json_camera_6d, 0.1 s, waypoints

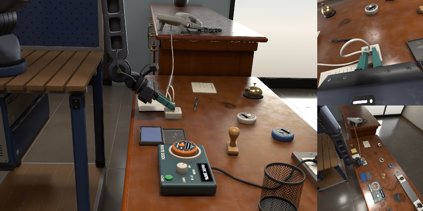R 43 -2 1201, 81 54 23, 3 35 -94, 14. Camera 1209, 3 -93 -36
{"arm": {"position": [0.043, -0.002, 1.201], "rotation": [0.590, -0.763, -0.263, 0.034, 0.350, -0.936], "gripper": 0.014}}

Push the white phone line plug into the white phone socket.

{"arm": {"position": [0.044, -0.003, 1.201], "rotation": [0.592, -0.762, -0.262, 0.043, 0.356, -0.934], "gripper": 0.046}}
